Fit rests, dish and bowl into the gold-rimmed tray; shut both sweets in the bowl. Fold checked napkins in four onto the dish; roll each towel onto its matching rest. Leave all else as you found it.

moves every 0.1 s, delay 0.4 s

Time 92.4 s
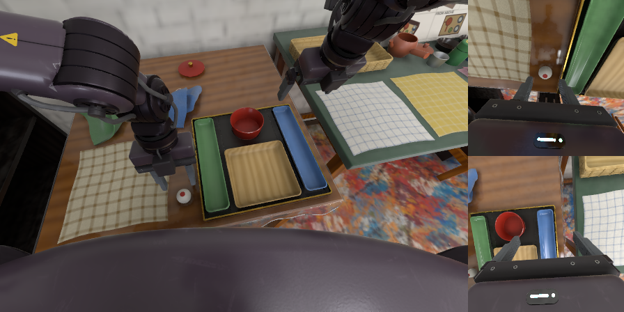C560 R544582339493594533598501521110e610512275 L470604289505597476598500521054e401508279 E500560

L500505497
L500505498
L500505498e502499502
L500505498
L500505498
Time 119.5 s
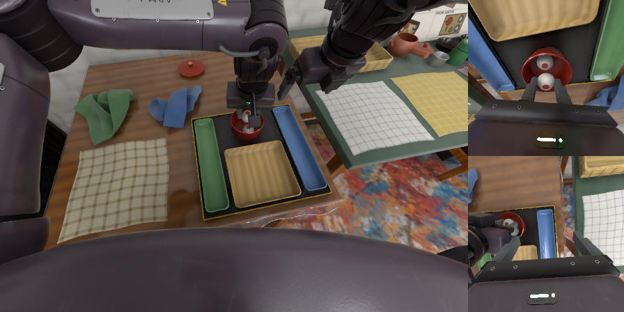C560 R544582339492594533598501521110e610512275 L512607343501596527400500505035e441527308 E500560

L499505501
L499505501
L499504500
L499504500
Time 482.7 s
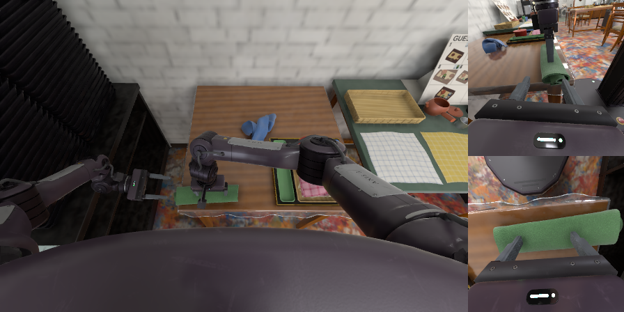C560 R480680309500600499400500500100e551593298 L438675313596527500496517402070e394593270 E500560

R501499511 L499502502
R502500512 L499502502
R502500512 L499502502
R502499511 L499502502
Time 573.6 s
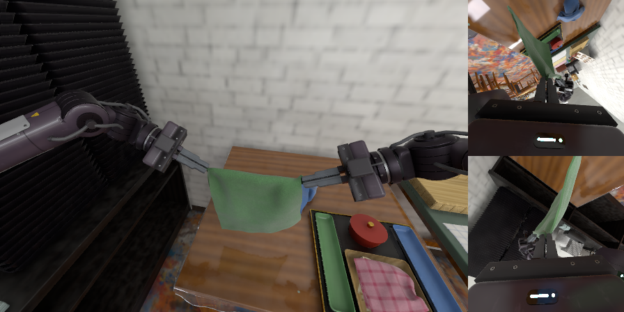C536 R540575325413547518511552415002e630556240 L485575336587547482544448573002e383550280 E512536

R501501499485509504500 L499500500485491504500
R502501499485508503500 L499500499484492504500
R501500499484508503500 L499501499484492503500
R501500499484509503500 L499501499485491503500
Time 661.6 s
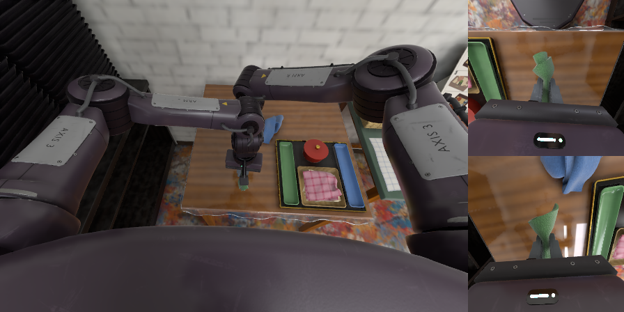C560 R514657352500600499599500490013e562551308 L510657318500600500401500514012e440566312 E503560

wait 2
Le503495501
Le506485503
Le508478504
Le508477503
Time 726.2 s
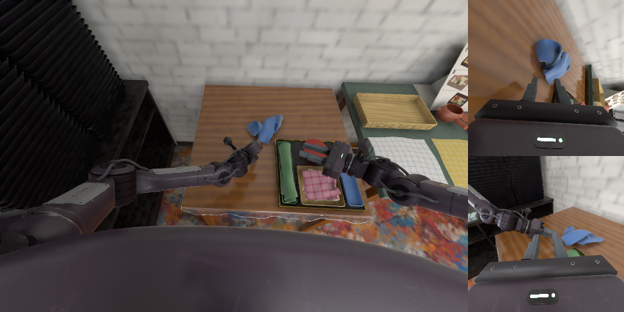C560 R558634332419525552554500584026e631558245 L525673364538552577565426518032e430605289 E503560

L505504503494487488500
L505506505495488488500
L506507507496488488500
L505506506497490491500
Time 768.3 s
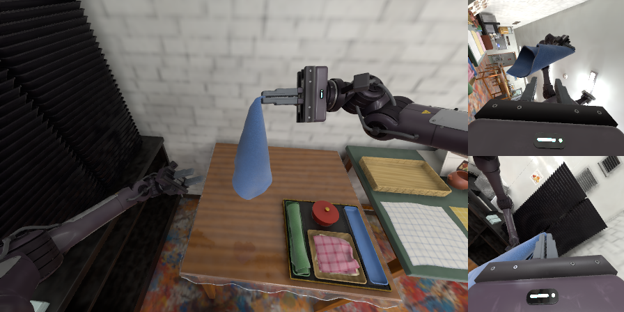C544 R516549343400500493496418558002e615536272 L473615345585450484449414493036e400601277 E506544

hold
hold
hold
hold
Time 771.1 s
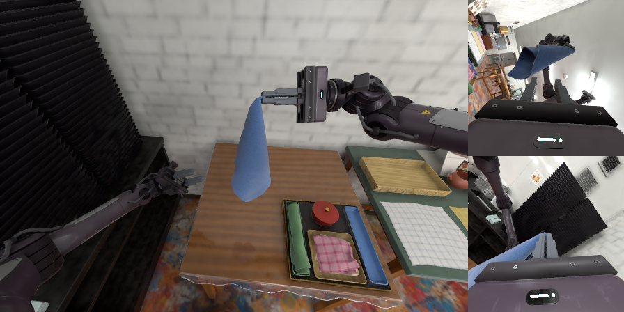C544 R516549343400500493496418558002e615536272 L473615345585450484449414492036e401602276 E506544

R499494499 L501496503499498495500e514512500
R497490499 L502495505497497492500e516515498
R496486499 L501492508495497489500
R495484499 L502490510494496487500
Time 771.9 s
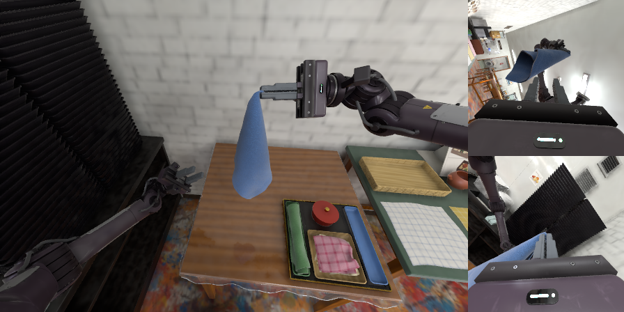C544 R515545343400500493496418557002e614535272 L473613348580441489440420494026e409610274 E506544

R495483499 L510484508494495486500
R494483499 L511483506494495487500
R494484500 L512482505493495488500
R494483500 L513481503492495488500
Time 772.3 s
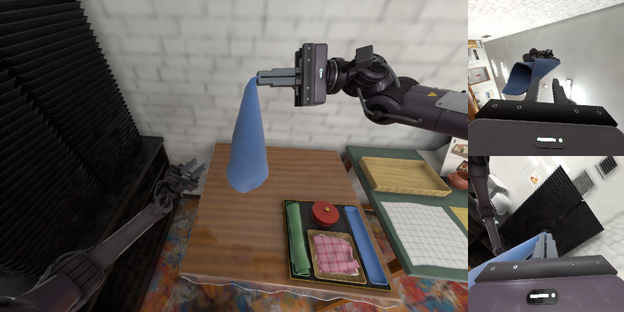C544 R513538343400500493496418558002e613533272 L475609353566425500425434495026e418617271 E506544

R495483500 L513482501493495488500
R495483499 L512483500494495488500
R494483499 L511484499493497490500
R494484500 L510486498492497493500
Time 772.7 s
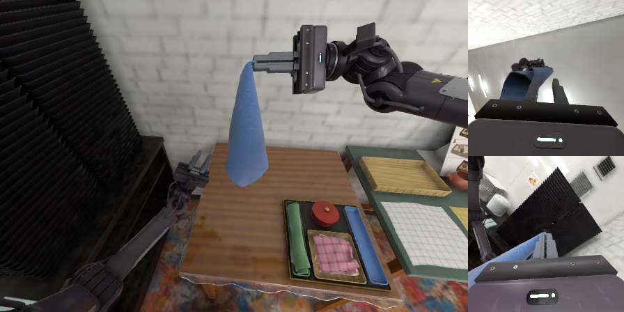C544 R510531344400500493496418558002e612531273 L479601356549414512414450495026e428623267 E506544

R494484500 L509486497490496494500
R493483499 L509487496491495493500
R494483499 L508488496497496490500
R495483500 L508488496502497488500
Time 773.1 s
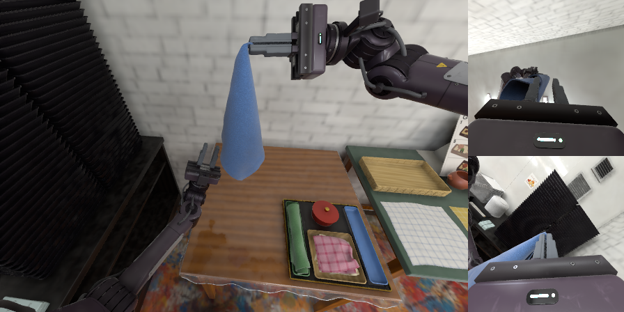C544 R508524344400500493496418558002e610529274 L485594357533409524407465494026e436627261 E506544

R495484501 L508488496501498489500
R494484500 L507486495499498489500
R493483499 L507483493498497489500
R493484498 L507483493498496490500
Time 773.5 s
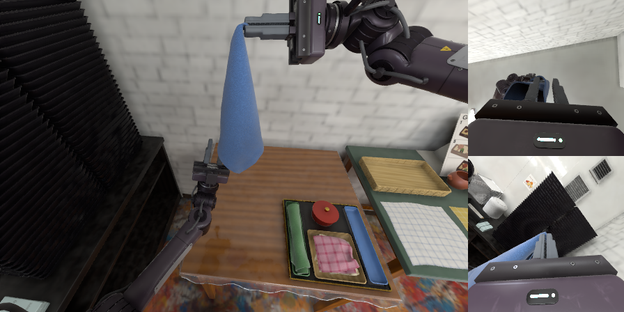C544 R506517345400500493496418557002e608527275 L489589356520409536404475491026e442629255 E506544

R495488498 L505488494502497493500
R497493499 L503493496504498496500
R498497501
L499498499501500499500
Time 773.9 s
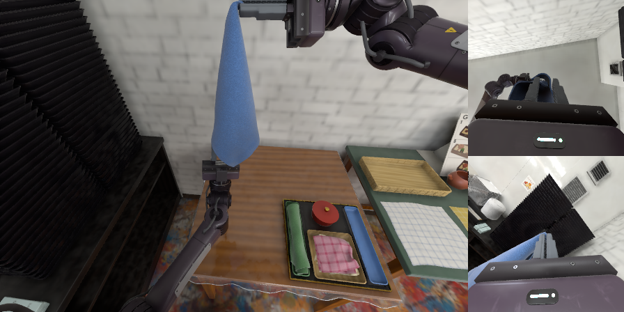C544 R503510346400500493496418558002e606525276 L493583354503407536401492487026e454629253 E506544

hold
hold
hold
L499500499
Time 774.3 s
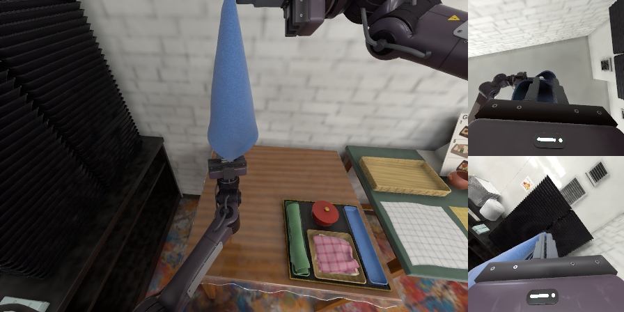C544 R502506346400500493496418558002e604524277 L495579353495406534401500484026e460628253 E506544

hold
hold
hold
hold
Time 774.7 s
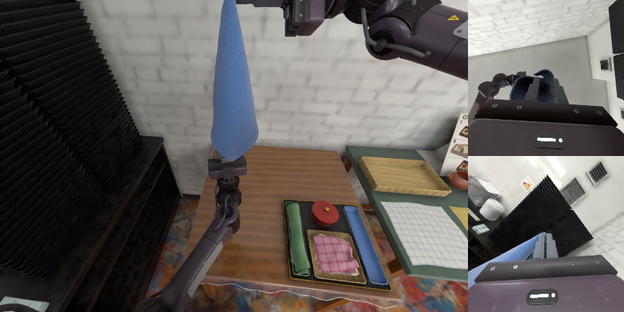C544 R502506346400500493496418558002e604524277 L494579353494406533401500484026e460628253 E506544

R497500498 L498499499
R496500499
R497500499 L498499499
hold
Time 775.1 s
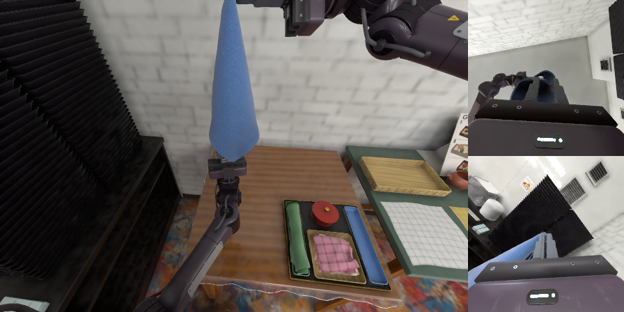C544 R502507346400500493496418558002e604524277 L494579353494406534401500484026e460628253 E506544

hold
hold
hold
hold
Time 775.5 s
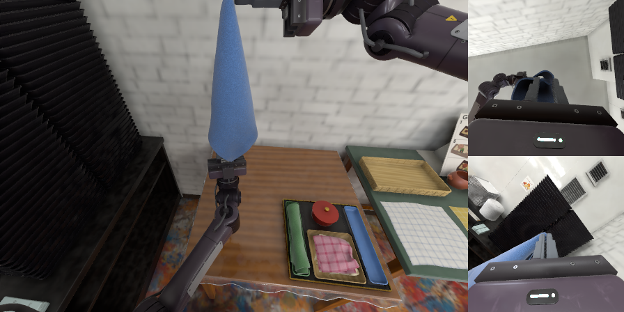C544 R502507346400500493496418557002e604524277 L494579353494406534401500484026e460628253 E506544

hold
hold
hold
hold
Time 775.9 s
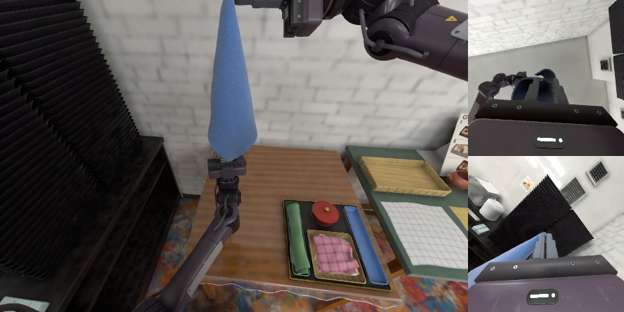C544 R502507346400500493496418558002e604524277 L494579353494406534401500484026e460628253 E506544

hold
hold
hold
hold
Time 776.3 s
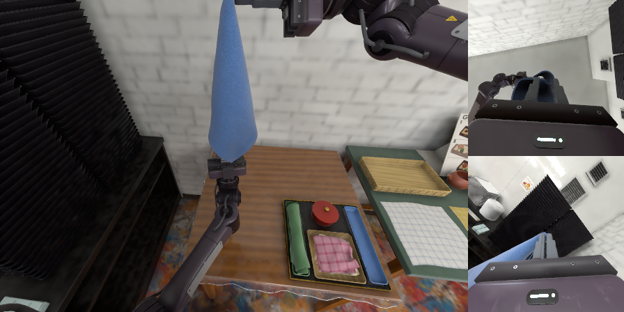C544 R502507346400500493496418558002e604524277 L494579353494406534401500484026e460628253 E506544

hold
hold
hold
R498499498 L498499499500500500492
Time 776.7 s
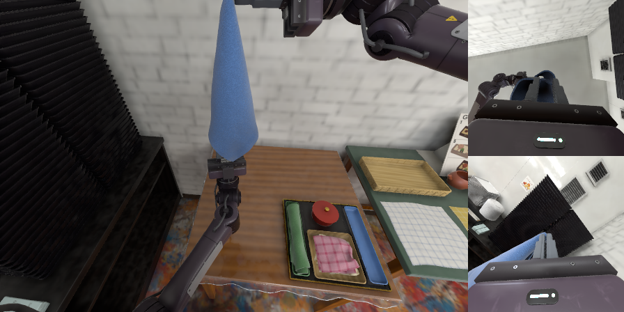C544 R502507346400500493496418558002e604524277 L494579353494406534401500484026e460628253 E506544

R496498498 L496497499499497500500
R493497497 L494495499499493500500
R490496497 L492492499500489500500
R488496497 L489490499501487501500e502498511
R487496497 L489490499502486501500e500497514
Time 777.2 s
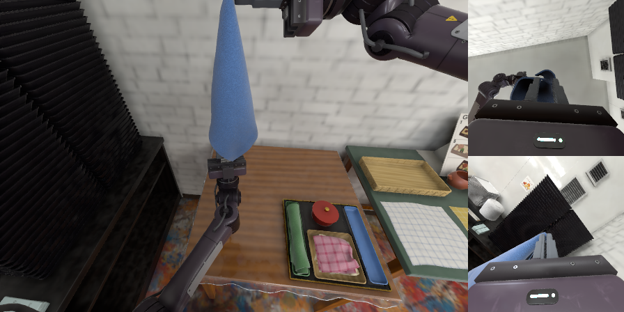C544 R502507346400499493496418558002e604524277 L494579353495406534401500484026e460628253 E506544

R487496497 L488490500502485501500e502496514
R487495496 L489489500501485500500e503496513
R487495496 L489489499501486500500e503496513
R487496496 L489490499501486501500e503495513
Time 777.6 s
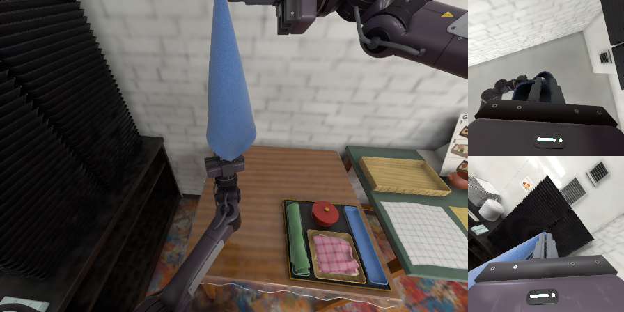C544 R498506345400500493496418558002e602523278 L491576353490406533405499469018e460628255 E506544

R487496496 L489490499502486501500e503494515
R487496496 L489490499501485501500e504494515
R488495497 L489489500501485500500e504494515
R488495497 L489489500501486500500e505494513
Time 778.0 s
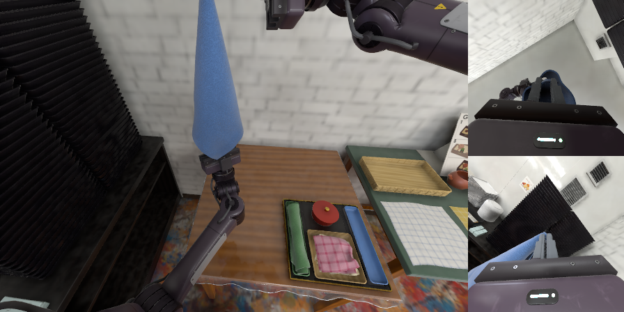C544 R493504344400500493496418558002e600521279 L487572354485405528414499449018e460626260 E506544

R488496496 L489490499502486501500
R488495496 L489490499502486501500
R487496496 L489490499501486500500
R487496497 L489489499501485500500
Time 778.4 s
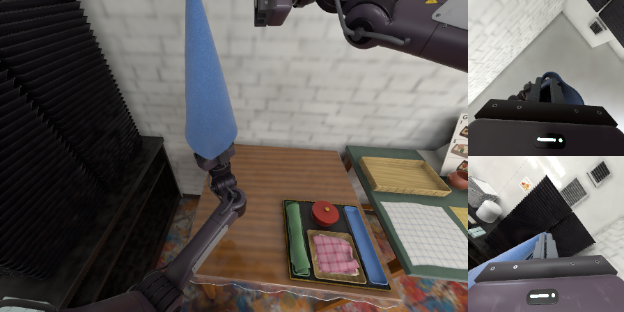C544 R488502344400500493496418558002e598520280 L482568354481405523428498431018e461624266 E506544

R488496497 L489490499501486501500
R491496497 L492492499502490502500
R494497497 L494495499502493502500
R497498498 L497496498
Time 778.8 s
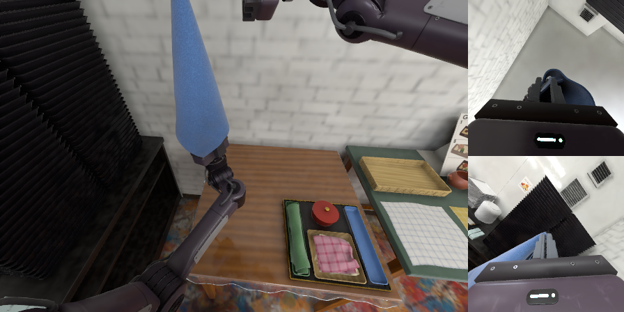C544 R483500343400500493496418557002e595518281 L478564354477404516444499417018e462622269 E506544

R499499498
L499499498500500500500
hold
hold
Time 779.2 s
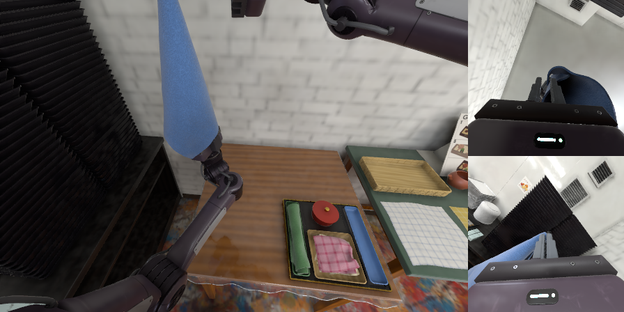C544 R479499342400500493496418558002e593517281 L475561354477403510459500409018e462621273 E506544

hold
hold
hold
hold
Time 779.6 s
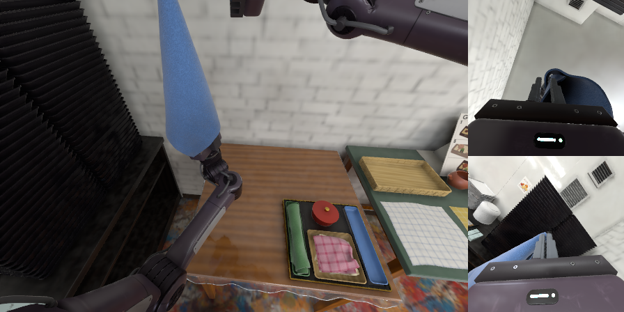C544 R479499342400500493496418558002e593517281 L474561354478403510460500409018e461621273 E506544

R500499498
hold
hold
hold
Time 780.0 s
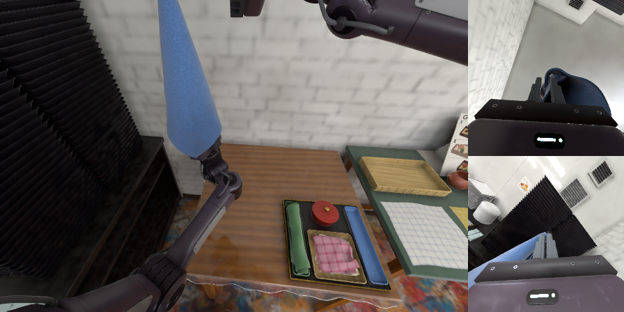C544 R479499342400500493496418558002e593517281 L474561354478403510459500409018e461621273 E506544

hold
hold
hold
hold
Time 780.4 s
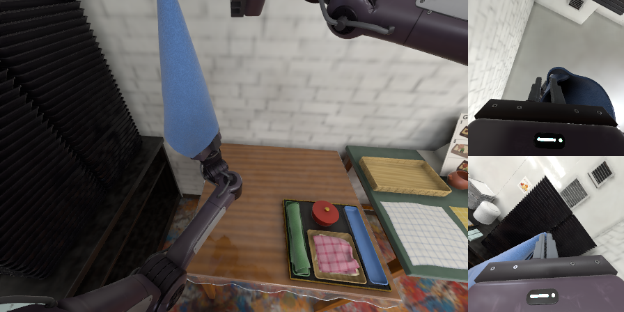C544 R479499342400500493496418558002e593517281 L474561354478403510459500409018e461621273 E506544

hold
hold
hold
hold
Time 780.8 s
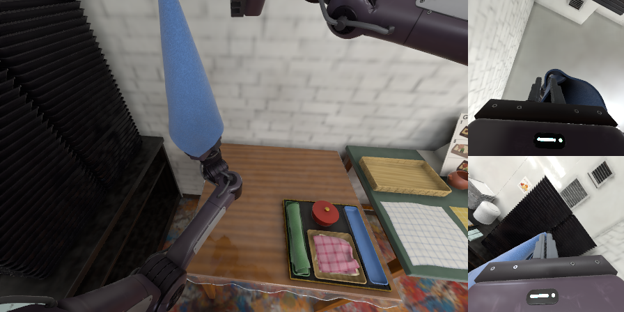C544 R479499342400500493496418558002e593517281 L474561354478403510459500409018e461621273 E506544

hold
hold
hold
hold
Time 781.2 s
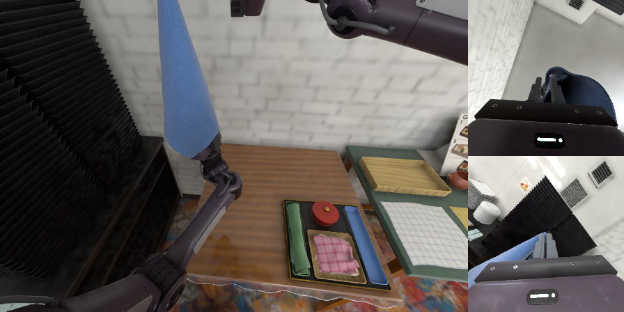C544 R479499342400500493496418558002e593517281 L474561354478403510459500409018e461621273 E506544

hold
hold
hold
hold
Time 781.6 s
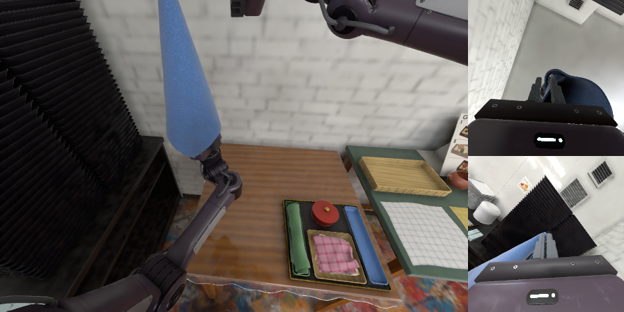C544 R479499342400500493496418558002e593517281 L474561354478403510459500409018e461621273 E506544

hold
hold
hold
hold
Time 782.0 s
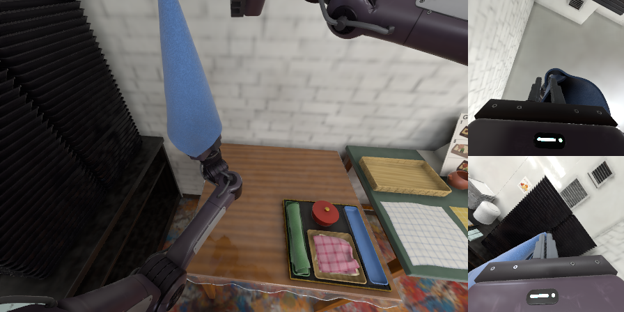C544 R479499342400500493496418558002e593517281 L474561354478403510459500409018e461621273 E506544

hold
hold
hold
hold
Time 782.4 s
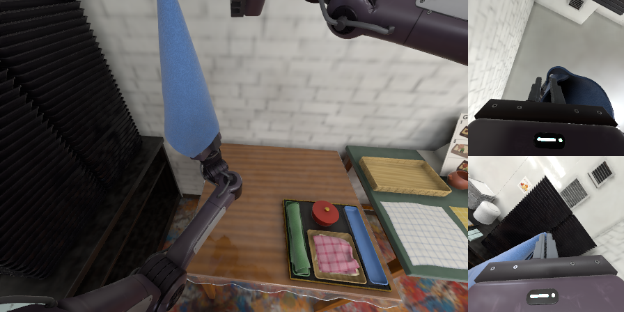C544 R479499342400500493496418558002e593517281 L474561354478403510459500409018e461621273 E506544

hold
hold
hold
hold
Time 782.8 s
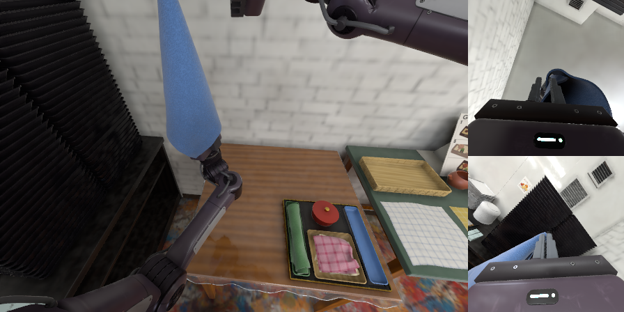C544 R479499342400500493496418558002e593517281 L474561354478403510459500409018e461621273 E506544

hold
hold
hold
hold
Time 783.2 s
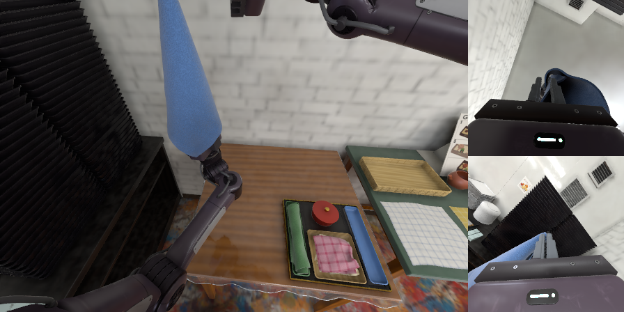C544 R479499342400500493496418558002e593517281 L474561354478403510459500409018e461621273 E506544

hold
hold
hold
hold
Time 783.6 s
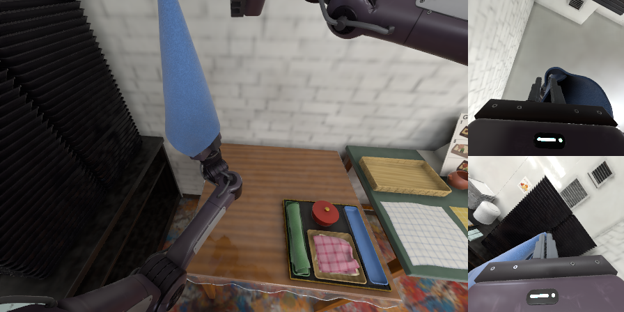C544 R479499342400500493496418558002e593517281 L474561354478403510459500409018e461621273 E506544

hold
hold
hold
hold
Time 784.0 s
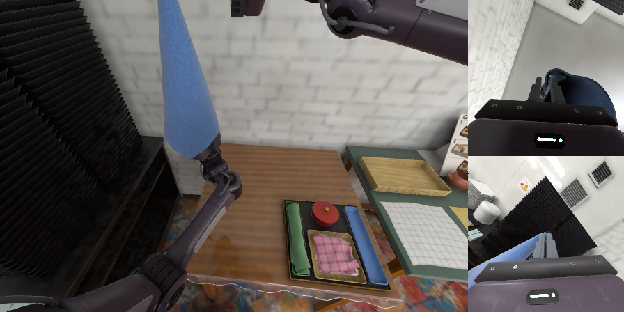C544 R479499342400500493496418558002e593517281 L474561354478403510459500409018e461621273 E506544

hold
hold
hold
hold
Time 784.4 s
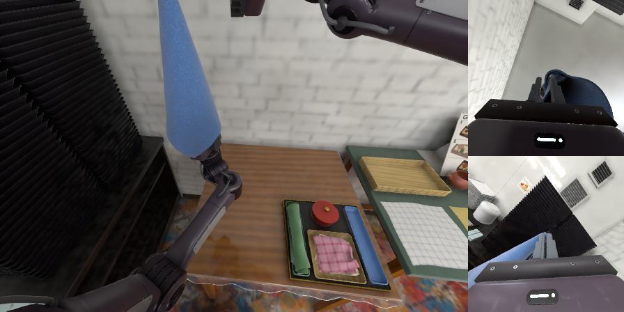C544 R479499342400500493496418558002e593517281 L474561354478403510459500409018e461621273 E506544

hold
hold
hold
hold
